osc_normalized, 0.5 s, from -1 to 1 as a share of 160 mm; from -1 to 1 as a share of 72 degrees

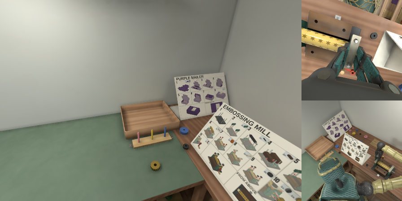R 458 -370 154, -14 11 -98, 64 77 -1, 22. Base. Camera 126 49 597, 74 48 -47, 55 -84 0

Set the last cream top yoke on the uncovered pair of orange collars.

[0.001, -0.002, -0.022, 0.002, -0.006, 0.000, 0.82, 0.000, 0.000, 0.000]
